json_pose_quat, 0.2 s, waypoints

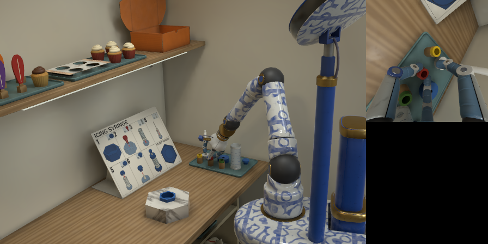R 436 -415 55, 49 -32 -81, -13 -95 29, 32, tips 0 -18 147, 26 15 147, -20 13 149. Camera -40 1457 940, 29 -89 -35, -96 -29 -4
{"arm": {"position": [0.436, -0.415, 0.055], "rotation": [0.159, 0.952, -0.024, 0.262], "gripper": 0.032, "thumb": [0.000, -0.018, 0.147], "index": [0.026, 0.015, 0.147], "middle": [-0.020, 0.013, 0.149]}}

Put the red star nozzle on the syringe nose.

{"arm": {"position": [0.436, -0.415, 0.060], "rotation": [0.161, 0.952, -0.029, 0.259], "gripper": 0.017, "thumb": [0.000, -0.017, 0.145], "middle": [-0.016, 0.009, 0.148]}}
